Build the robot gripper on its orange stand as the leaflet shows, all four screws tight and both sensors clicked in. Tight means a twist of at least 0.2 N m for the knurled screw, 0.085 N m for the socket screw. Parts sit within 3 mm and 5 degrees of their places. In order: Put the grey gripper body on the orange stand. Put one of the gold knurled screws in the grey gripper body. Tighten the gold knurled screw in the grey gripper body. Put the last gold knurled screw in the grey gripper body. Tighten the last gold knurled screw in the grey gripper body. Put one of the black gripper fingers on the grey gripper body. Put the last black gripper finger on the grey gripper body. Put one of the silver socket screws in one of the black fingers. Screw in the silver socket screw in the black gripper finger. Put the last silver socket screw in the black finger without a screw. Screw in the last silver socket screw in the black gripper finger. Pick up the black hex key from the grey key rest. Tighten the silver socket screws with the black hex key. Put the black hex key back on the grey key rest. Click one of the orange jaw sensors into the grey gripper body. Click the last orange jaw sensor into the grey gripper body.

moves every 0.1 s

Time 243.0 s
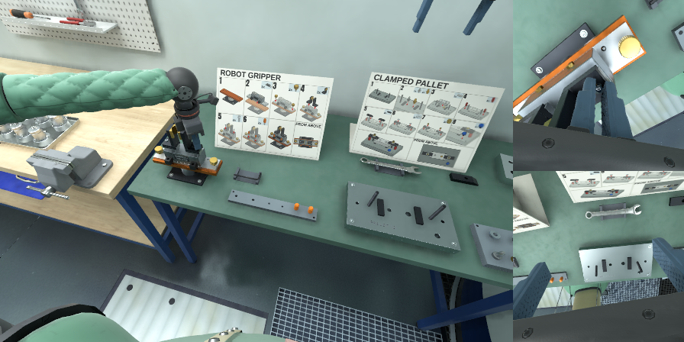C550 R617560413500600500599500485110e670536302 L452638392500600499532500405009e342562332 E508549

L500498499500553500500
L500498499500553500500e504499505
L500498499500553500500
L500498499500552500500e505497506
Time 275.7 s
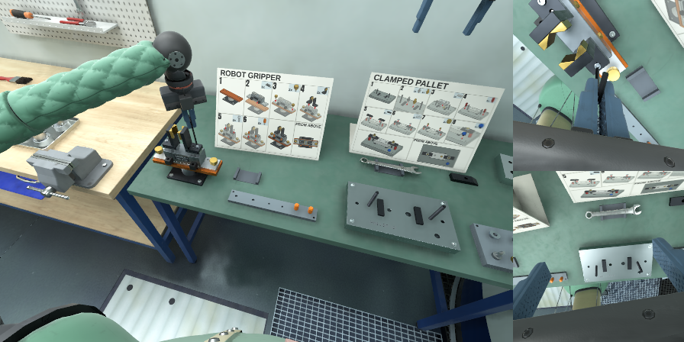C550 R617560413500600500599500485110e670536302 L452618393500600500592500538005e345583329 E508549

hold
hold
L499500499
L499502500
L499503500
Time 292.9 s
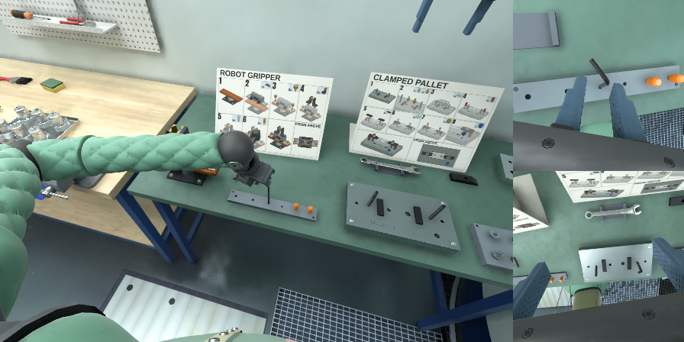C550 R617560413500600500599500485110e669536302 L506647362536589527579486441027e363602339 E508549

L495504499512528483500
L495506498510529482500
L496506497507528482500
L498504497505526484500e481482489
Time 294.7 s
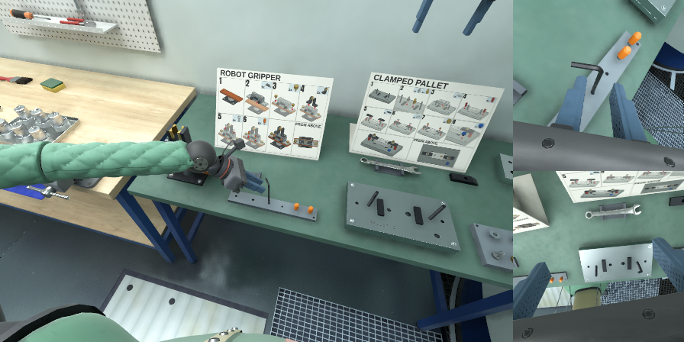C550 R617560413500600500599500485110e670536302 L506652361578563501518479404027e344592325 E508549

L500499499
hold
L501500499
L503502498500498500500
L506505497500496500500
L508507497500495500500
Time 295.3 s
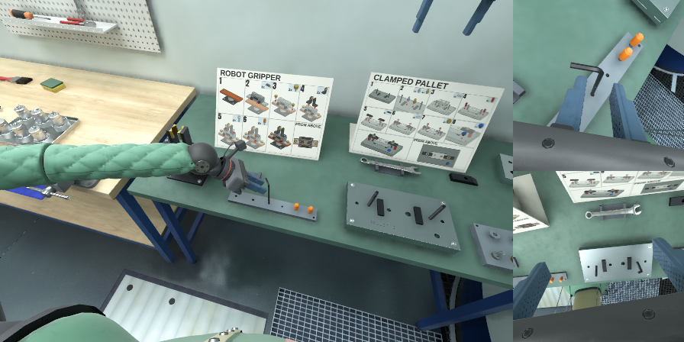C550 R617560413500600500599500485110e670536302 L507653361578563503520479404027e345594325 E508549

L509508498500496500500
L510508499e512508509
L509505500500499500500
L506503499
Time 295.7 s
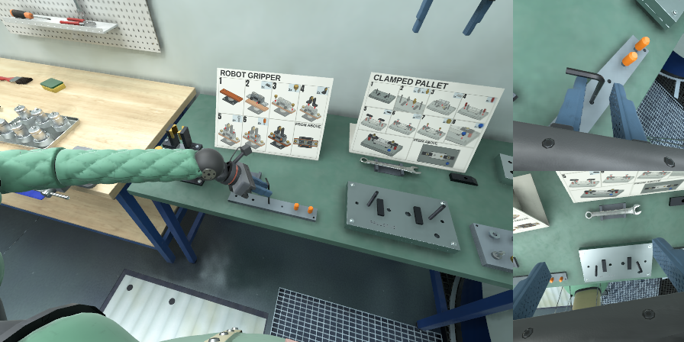C550 R617560414500600500599500485110e670536302 L511657361577563506524479405027e348598327 E508549

L503501499
hold
hold
L500499498500500500474
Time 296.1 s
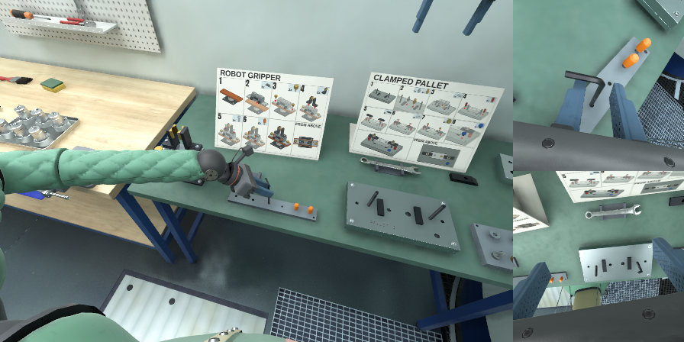C550 R617560413500600500599500485110e670536302 L512657361577563506524479405027e349598327 E508549

L500499498
hold
hold
hold
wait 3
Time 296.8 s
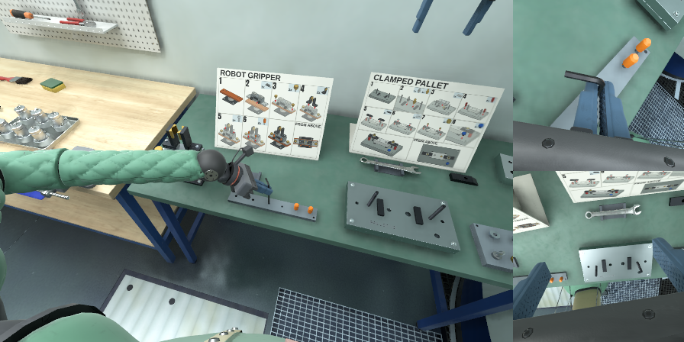C550 R617560413500600500599500485110e670536302 L512657361577563506524479405005e349598327 E508549

L500498497503500501500
L500496495506500501500
L500494495507500501500
L500493496507500502500
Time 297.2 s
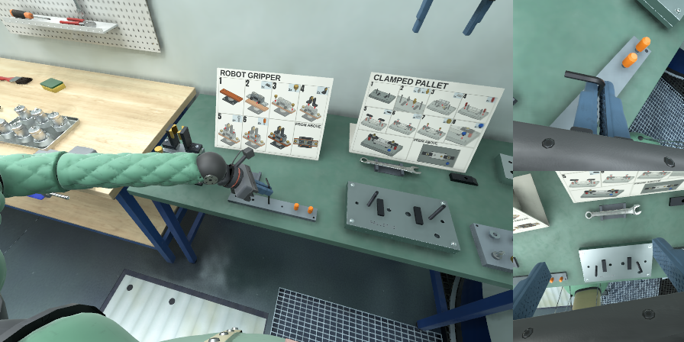C550 R617560413500600500599500485110e670536302 L512656360576564511525487404005e349600326 E508549

L501489497506500502500
L500487498504500501500
L499487499501501503500
L498487500499502507500
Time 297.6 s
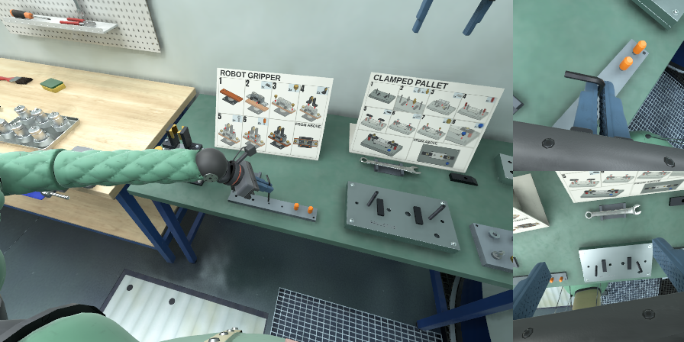C550 R617560414500600500599500485110e670536302 L512651359573567513524493403005e349599327 E508549

L497490504497505514500
L494495508495507520500
L492500512495509526500e532471541
L490503514496510530500e540471544
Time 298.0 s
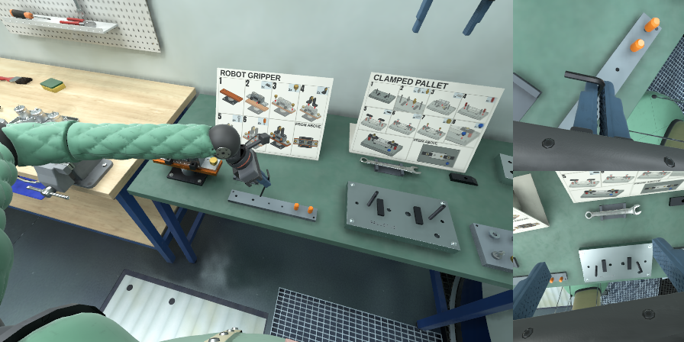C550 R617560414500600500599500485110e670536302 L509650364550587502516493401005e357589339 E508549

L489503516497511531500e545473543
L488504517498511532500
L487507516500511532500
L486509516501511531500
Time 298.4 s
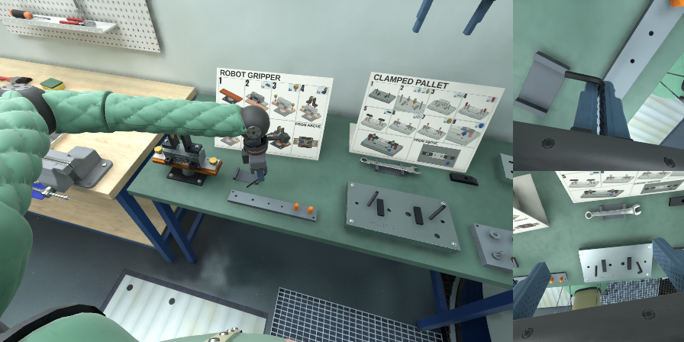C550 R617560413500600500599500485110e669535301 L504653371506600495502495400005e375578355 E508549

L485512517503512531500
L485514519504512532500e558483529
L485515519506512532500
L487514518507512530500
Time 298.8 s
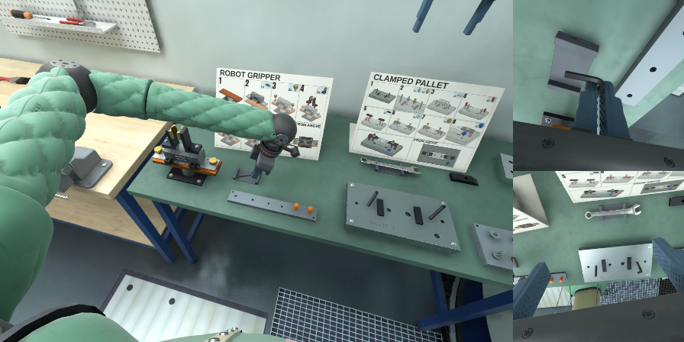C550 R617560413500600500599500485110e669535301 L498660379460592505486499401005e397571366 E508549

L489515515507511526500
L492514511506508520500e547491513
L494513505504506513500e539489510
L496510502502504508500e527494506
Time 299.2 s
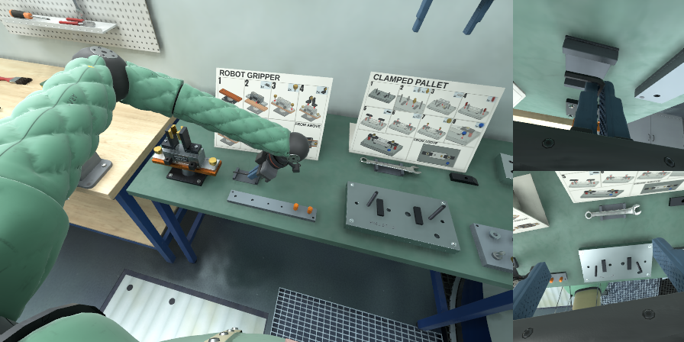C550 R616560413500600500599500485110e669535301 L495666383439578516475500403005e414566372 E508549

L497506500e517500503
L499502499
L499500499
hold
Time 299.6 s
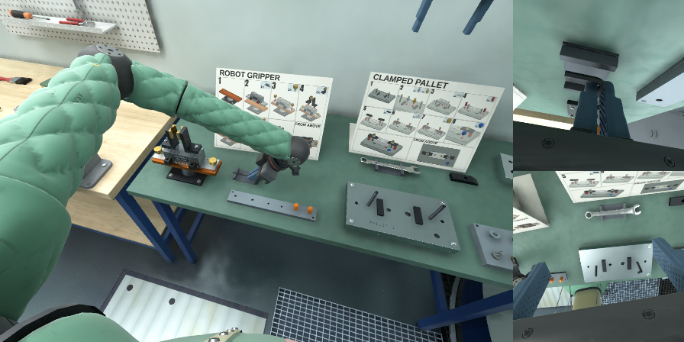C550 R616560413500600500599500485110e669535301 L495668383438577517474500403005e417565372 E508549

L499499499501500500500
hold
hold
hold
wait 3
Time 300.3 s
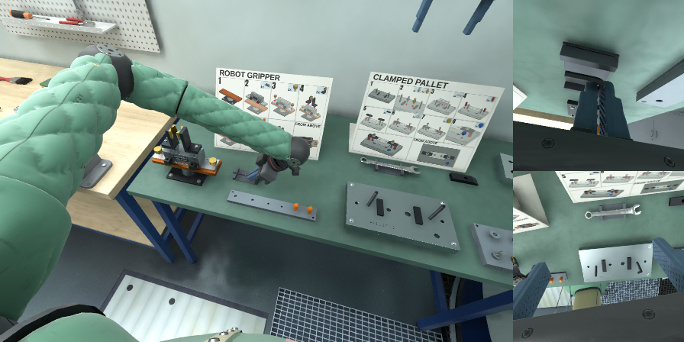C550 R616560413500600500599500485110e669535301 L495668383438576517474501403005e417565372 E508549

L498498499
hold
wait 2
L499500499
L499502500
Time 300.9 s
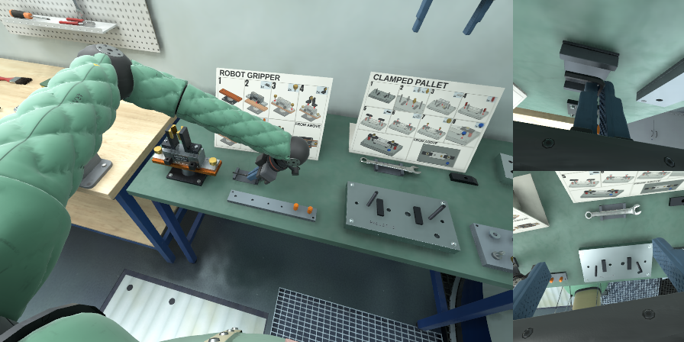C550 R616560413500600500599500485110e669535301 L494668383438576517474501403005e417565372 E508549

L499503500
L499503499
L499503499500500499500
L499503499
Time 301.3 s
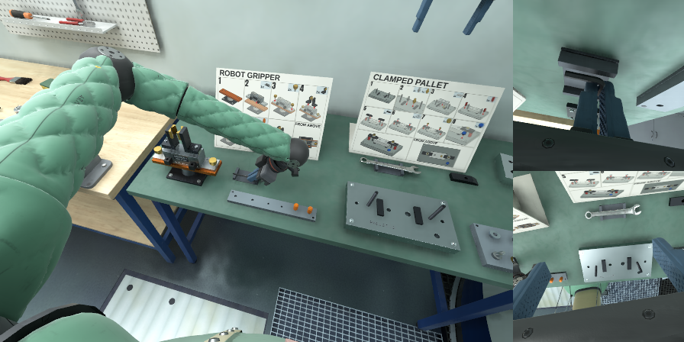C550 R616560413500600500599500485110e669535301 L494670383438577517474501403005e417566372 E508549

L499503499
L499502499
L499501500
L499499499
hold
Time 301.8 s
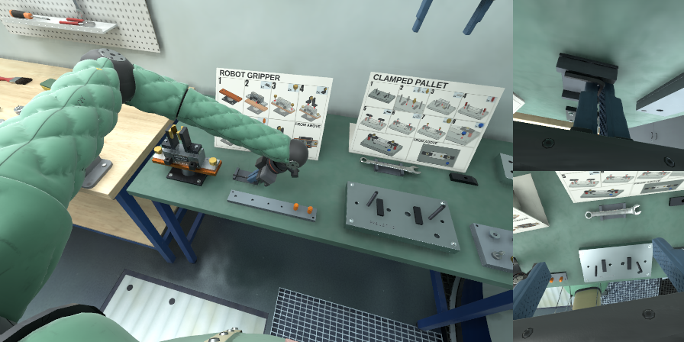C550 R616560413500600500599500485110e669535301 L494671383438577517474501403005e417567372 E508549

hold
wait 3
L499499500500500500525
hold
hold
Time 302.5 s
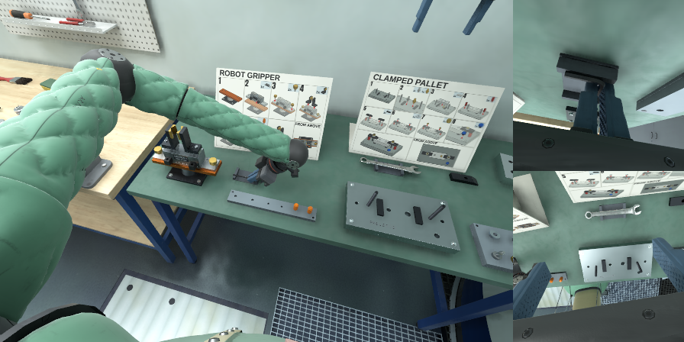C550 R616560413500600500599500485110e669535301 L494671384438577517474501403011e417567372 E508549

hold
L499498499
L500492498
L502484497499499500500
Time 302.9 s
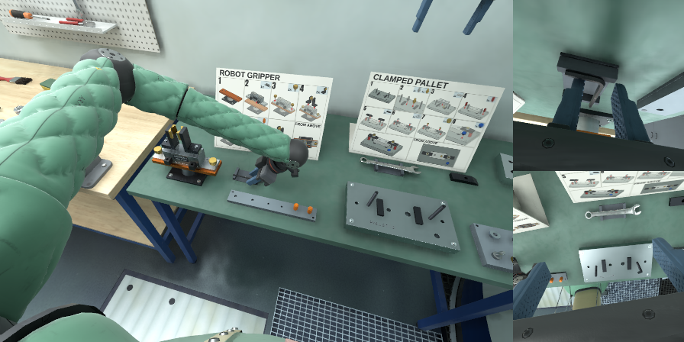C550 R616560413500600500599500485110e669535301 L495670383438577517474501403030e417567372 E508549

L505479494499496497500
L509478489498491493500
L514483484498484489500
L517491480498478485500
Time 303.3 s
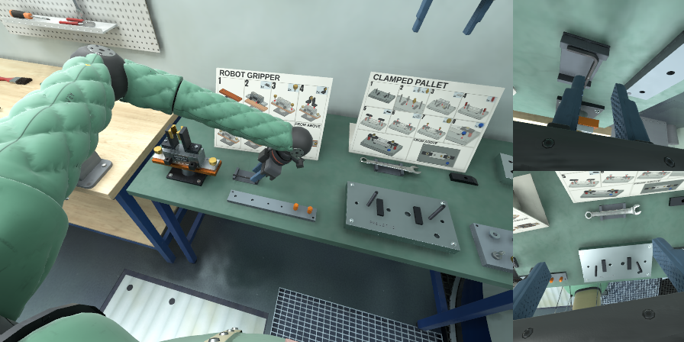C550 R616560413500600500599500485110e669535301 L499662379444583507487500401030e413566372 E508549

L520496478500475482500e484519494
L520497478501474482500e482518493
L522497477503474481500
L522496479505474482500
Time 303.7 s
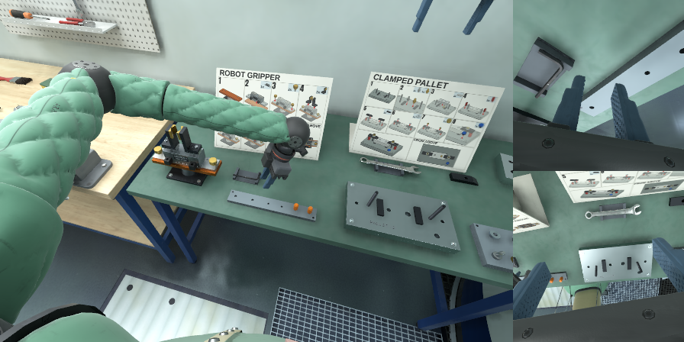C550 R616560413500600500599500485110e669535301 L508661370469595492525500403030e404573368 E508549

L522496479507474482500
L521496481508474483500
L521496482510474484500
L521496482512474484500e492517493
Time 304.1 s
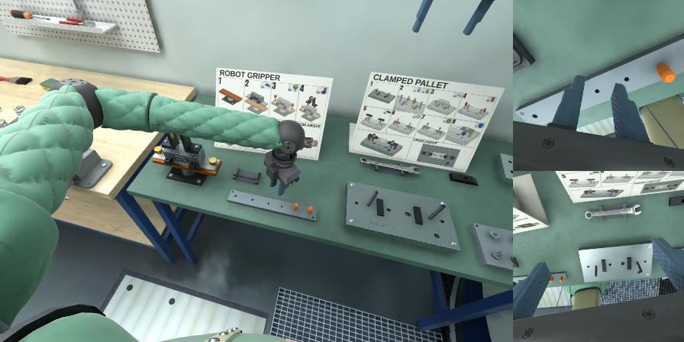C550 R616560413500600500599500485110e669535301 L518659362496600498561501421030e397581364 E508549

L520496483513475486500
L520496483514474487500
L519496484515475489500
L517498485516476491500
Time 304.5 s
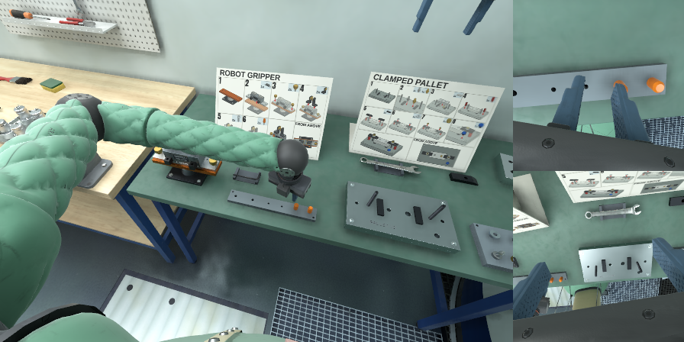C550 R617560413500600500599500485110e669535302 L527658356511597520586500450030e398589363 E508549

L514499487514479493500
L509500490510484496500
L504500494506491498500
L501500497503496499500
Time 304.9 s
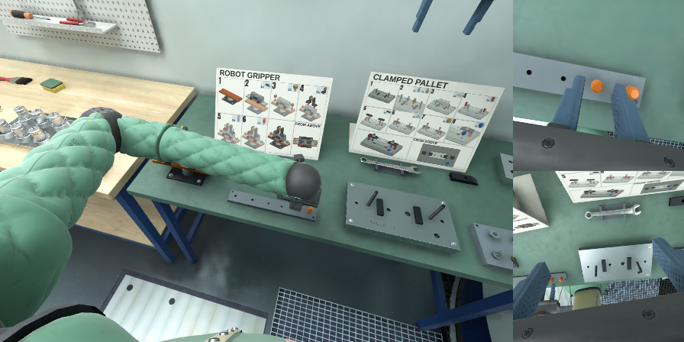C550 R616560413500600500599500485110e669535302 L532658352511592538596500472030e405598362 E508549

Le503499501
hold
L499499499
hold
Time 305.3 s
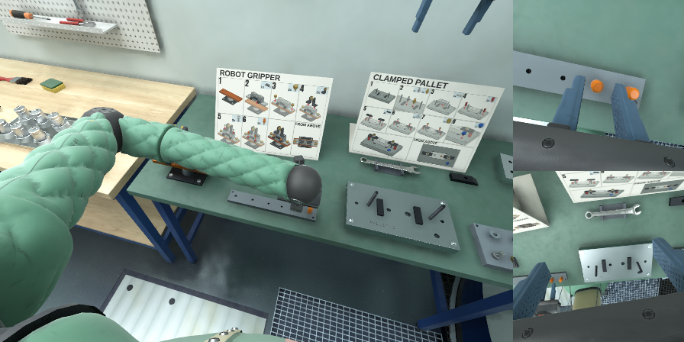C550 R616560413500600500599500485110e669535302 L532658352511591539596500473030e406597362 E508549

hold
L499505499
L499515498501500500500
L499519498
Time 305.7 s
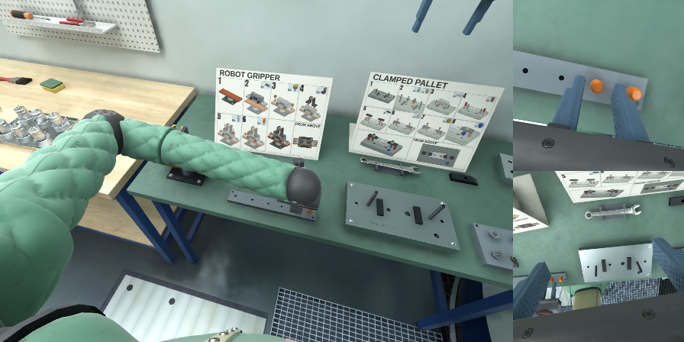C550 R616560413500600500599500485110e669535302 L532662351511591539596500473030e405600362 E508549

L499514499
L499509499
Le500501500
hold
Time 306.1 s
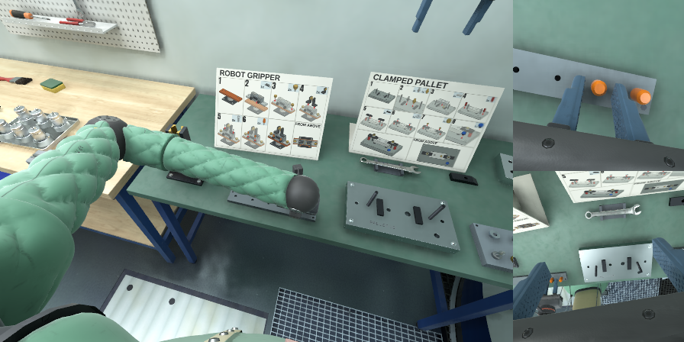C550 R616560413500600500599500485110e669535302 L532667351511591540596501473030e406602361 E508549

L499498499500500499470
hold
hold
hold
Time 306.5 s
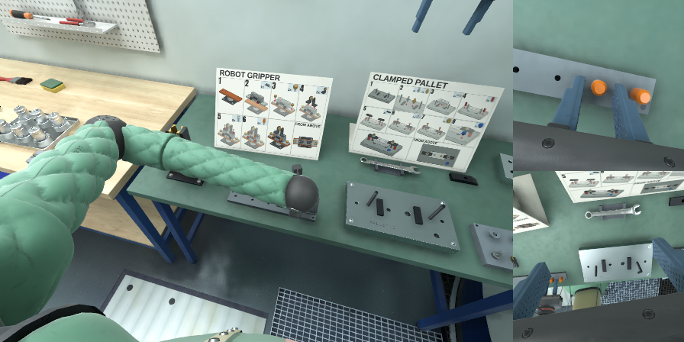C550 R616560413500600500599500485110e669535302 L532666351511591540596500473030e405602360 E508549

hold
hold
hold
hold
L498489499
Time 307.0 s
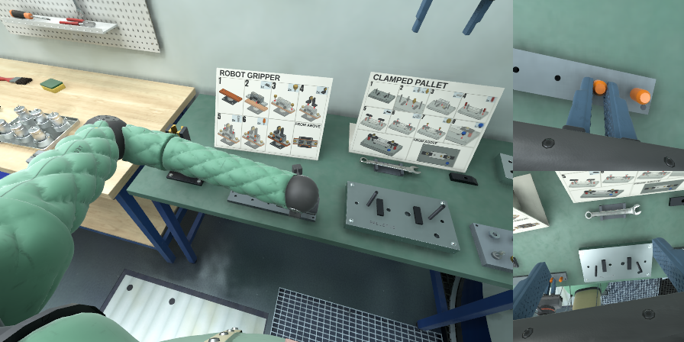C550 R616560413500600500599500485110e669535302 L532666351511591540596500473014e405602360 E508549

L494480500e497487504
L484476503500500501500
L471475506
L458478509
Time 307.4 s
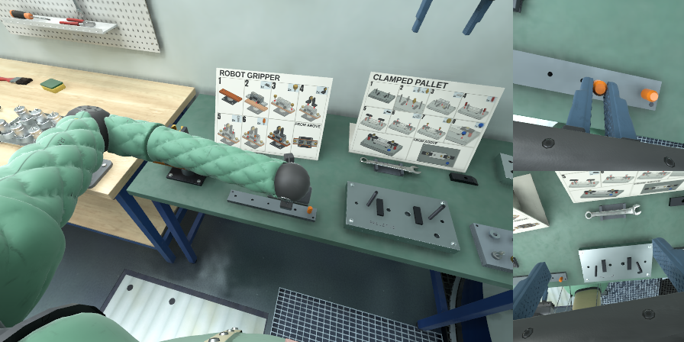C550 R616560413500600500599500485110e669535302 L523656353511591540596501473014e398595361 E508549

L451482512e448480486
L447485514e445477482
L446486516500499500500e444476478
L448487516e446478475
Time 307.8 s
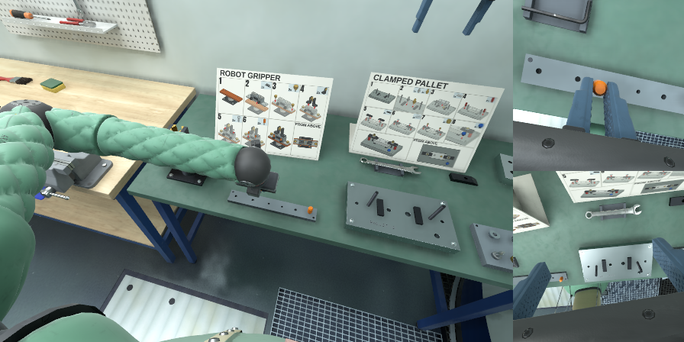C550 R617560413500600500599500485110e670536302 L501650360511591540597500474014e374586353 E508549

L448487516e449478472
L446488516e448479467
L446488516e449480464
L446487516e454479463
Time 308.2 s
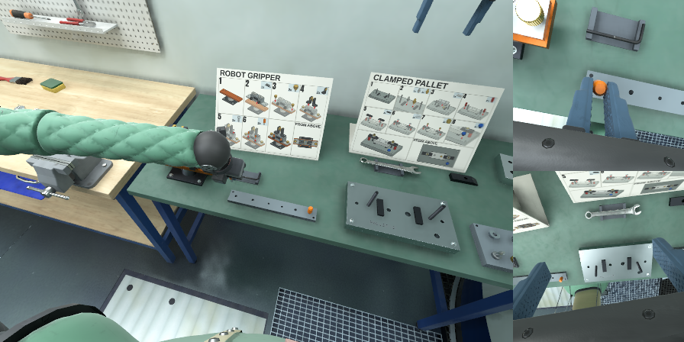C550 R617560413500600500599500485110e670536302 L479645367511591540596500474014e351576338 E508549

L447487516e458481462
L447487517e461481461
L447488517e465481461
L447489518
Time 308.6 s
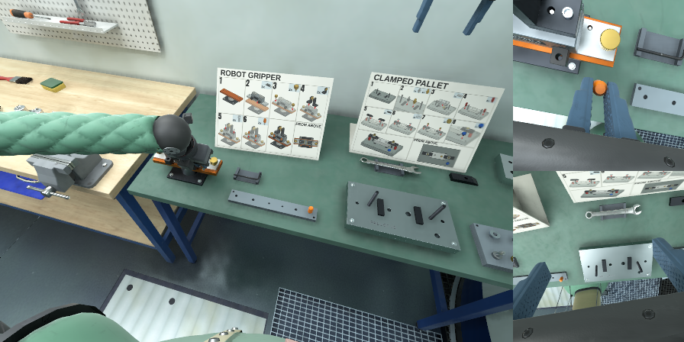C550 R617560414500600500599500485110e670536302 L456640375511591539596500474014e333567320 E508549

L448491518
L449494520
L450496521
L456500520
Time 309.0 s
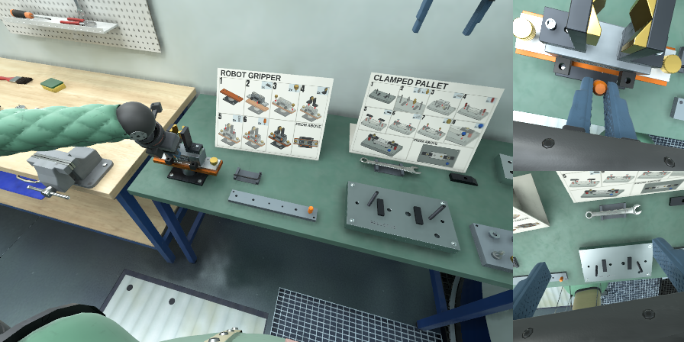C550 R617560414500600500599500485110e670536302 L434638384511591539596500474014e322562302 E508549

L464504518
L477508513e498497497
L489510508
L498506503
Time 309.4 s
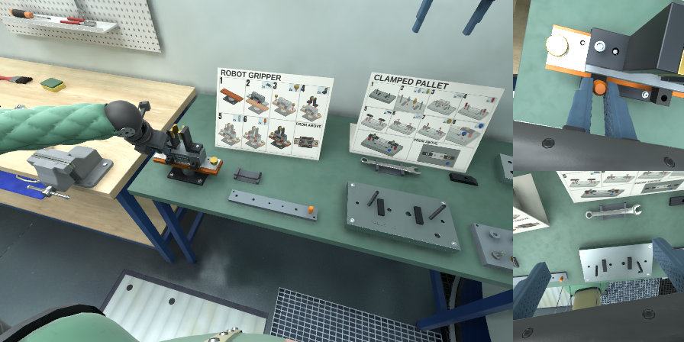C550 R617560414500600500599500485110e670536302 L425642390511591539597500474014e319560297 E508549

L501502500
hold
hold
hold
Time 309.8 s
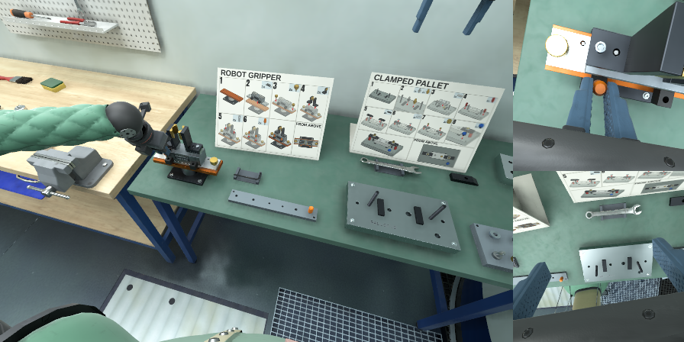C550 R617559414500600500599500485110e670536302 L425643390510591540597500474014e319560297 E508549

hold
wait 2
L502498499
R501499498 L503498499
hold
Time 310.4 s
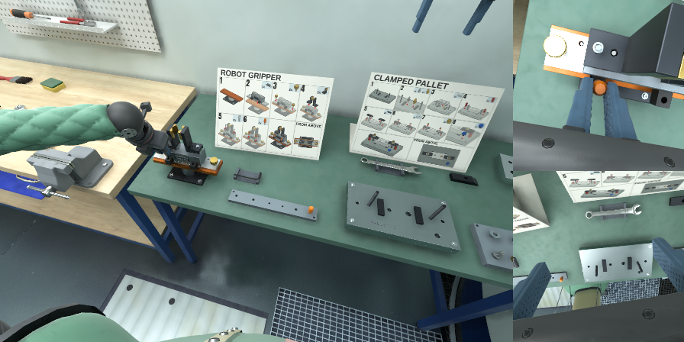C550 R617560414500600500599500485110e670536302 L426643390510591539597500474014e319560298 E508549

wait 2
L500499498
L500501498
L500503498500501500500
L501504499
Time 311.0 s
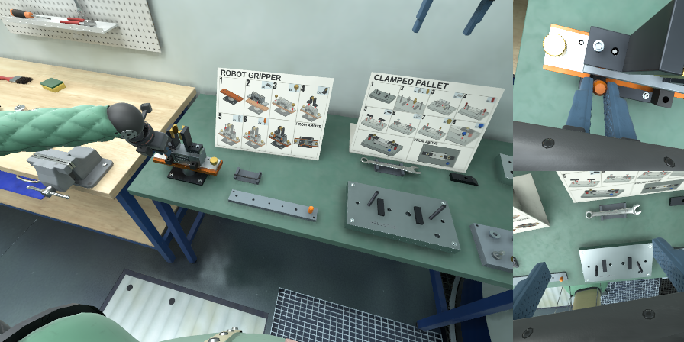C550 R617560414500600500599500485110e670536302 L426644390511591539596500473014e319561298 E508549

L501504499
L501503499
L501503499
L500503499
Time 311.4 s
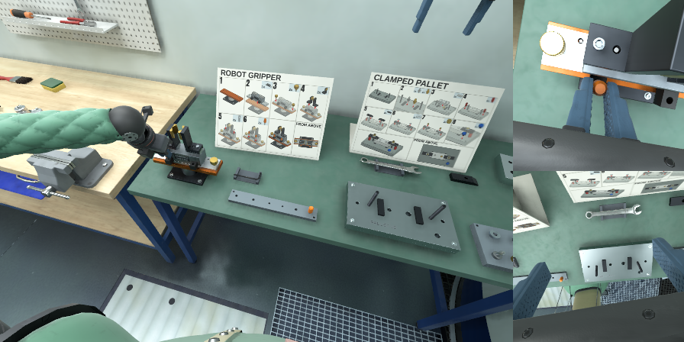C550 R617560414500600500599500485110e670536302 L426646390511591539596500473014e320561298 E508549

L500504499
L501504499
L501503499
L500502499
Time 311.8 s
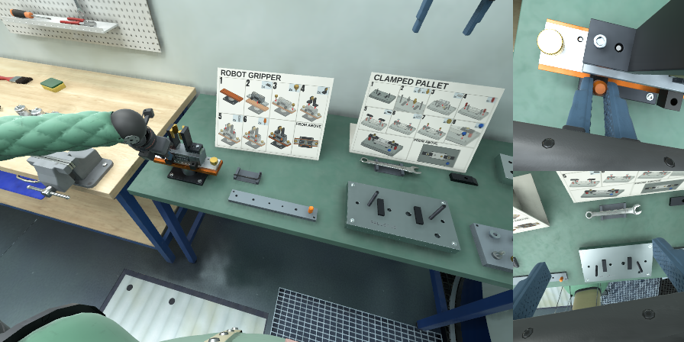C550 R617560414500600500599500485110e670536302 L426648390511591539596500473014e320562299 E508549

L500502499
hold
hold
hold
L501500499
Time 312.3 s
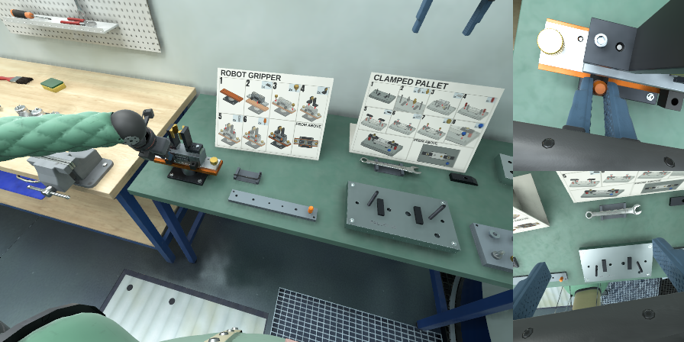C550 R617560414500600500599500485110e670536303 L426648390511591539596500473014e320562299 E508549

L501499499
hold
L501498499
hold
hold
L501498499500500500515
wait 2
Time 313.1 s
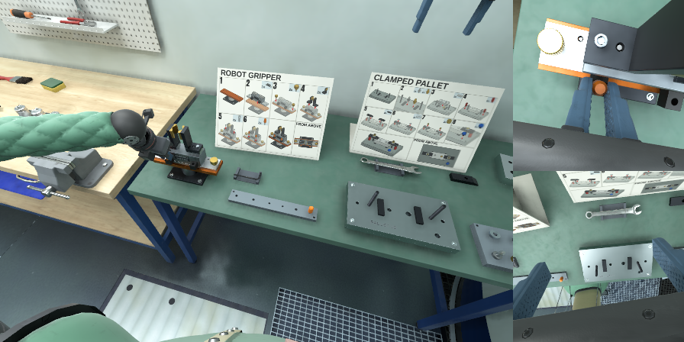C550 R617560414500600500599500485110e670536302 L426648390511591539596500473026e320562298 E508549

hold
hold
hold
L500495497
L499487494
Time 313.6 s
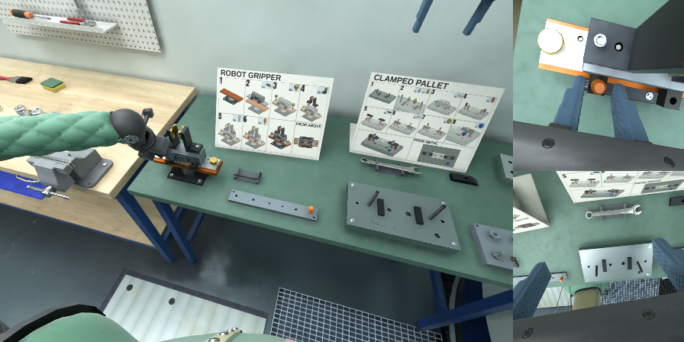C550 R617560414500600500599500485110e670536302 L426647389511591539596500473029e320562298 E508549

L501480489
L507476485
L520478483500499500500
L535487482
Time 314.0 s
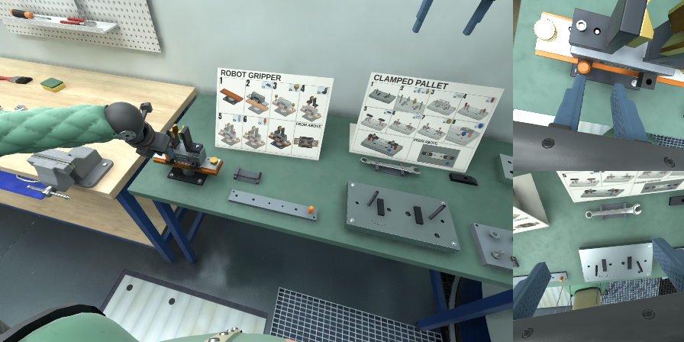C550 R617559414500600500599500485110e670536303 L431638383511591539597500474029e319560297 E508549

L547495482e519507538
L551499483e526509545
L553501482500500500504e530513547
L554503481e533515548
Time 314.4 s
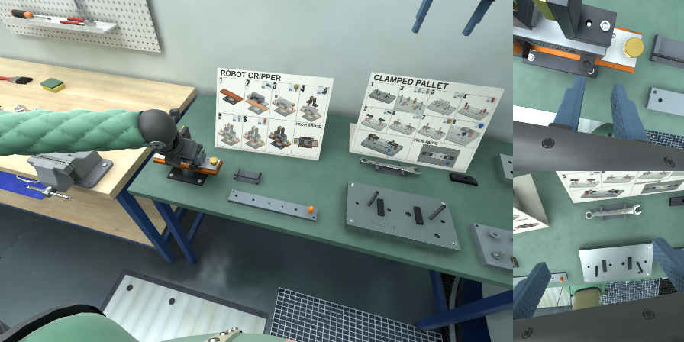C550 R617560414500600499599500485110e670536302 L453639376511591539597500474029e328564312 E508549

L554505481e538517549
L553507482e541518548
L553508482
L552508484
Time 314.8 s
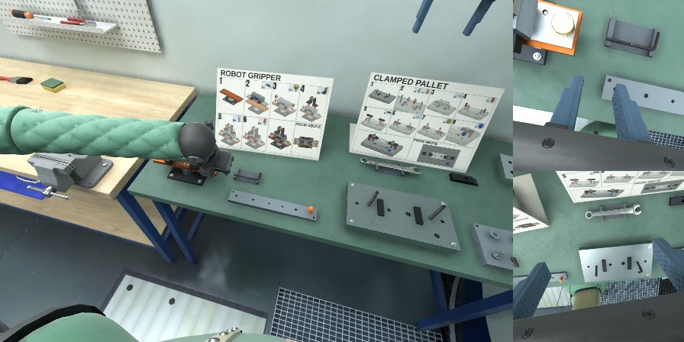C550 R617560413500600500599500485110e670536302 L476643368511591539597500474033e344572332 E508549

L553509484e551522542
L553509483500500500503e555519541
L552509483e555520536
L552509483e556522532
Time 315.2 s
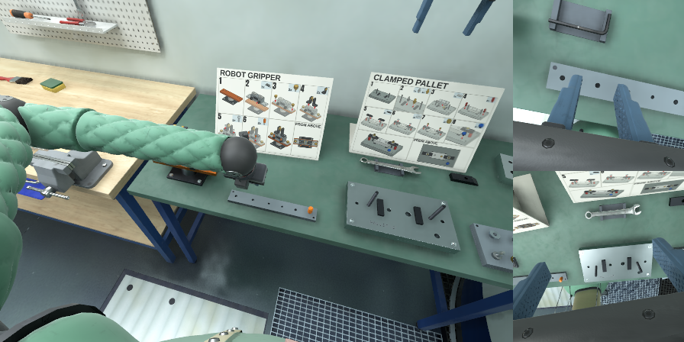C550 R617560413500600500599500485110e670536302 L499647362510591539597500474036e366581349 E508549

L552509483500501500494e558523528
L551509483e557519525
L551509483e559519521
L551509483e559520517
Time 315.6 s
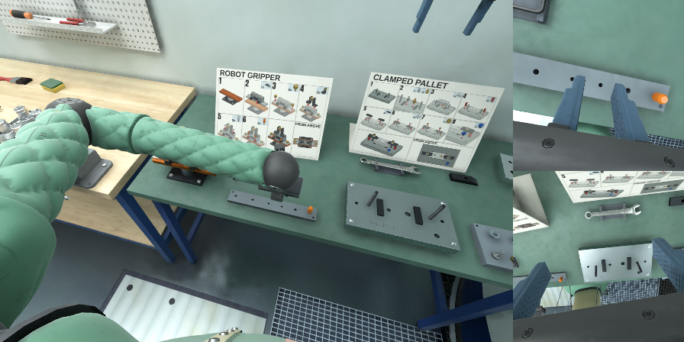C550 R617560413500600500599500485110e669536302 L522652355510592539596501474030e391590360 E508549

L549509484e557519513
L546510485e552517510
L538511487e542515506
L526510491
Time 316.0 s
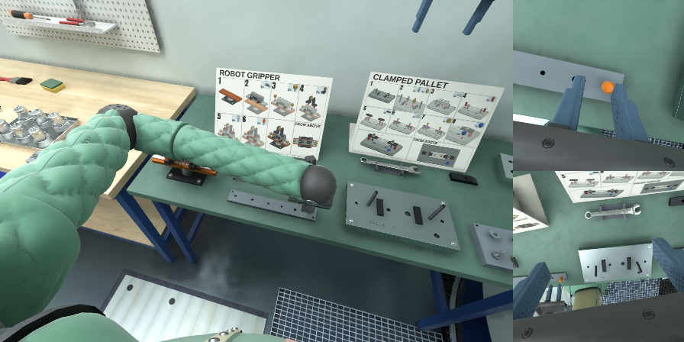C550 R616560413500600500599500485110e669535302 L540657349510592539596501473030e413597365 E508549

L514506495
L506502497
hold
hold
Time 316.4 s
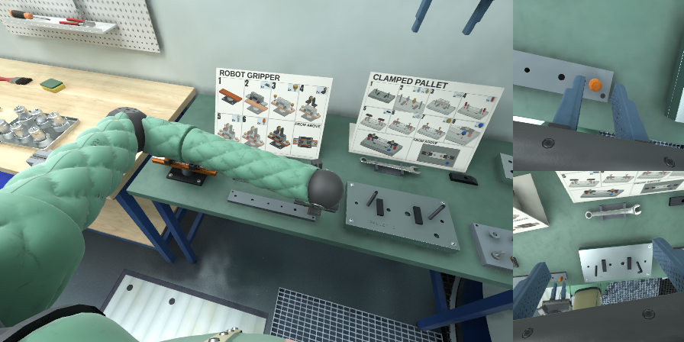C550 R616560413500600500599500485110e669535302 L543658348511591539596500473030e418599365 E508549

hold
hold
hold
L498499499
